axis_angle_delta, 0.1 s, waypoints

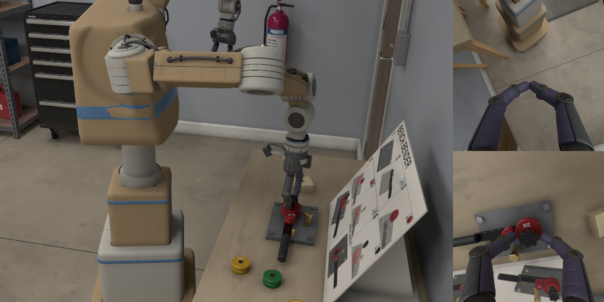R 428 -237 921, 0 1 -100, 50 87 0, 40, tips 0 -28 146, 0 28 147. L 280 466 1065, -15 -20 -97, -82 58 1, 0, tips 0 8 145, 0 -5 146. Base. Camera 165 -1342 1599, 7 90 -43, 100 -7 1

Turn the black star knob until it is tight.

right position: -0.1 0.0 0.1; rotation: 0.00 -0.01 1.00 37.9; gripper: 4.0; thumb: 0.0 0.0 0.0; index: 0.0 0.0 0.0
left position: 0.0 0.0 0.0; rotation: -0.22 -0.56 -0.80 0.7; thumb: 0.0 -0.3 -0.1; index: 0.0 0.3 -0.1
base: 0.0 0.0 0.0
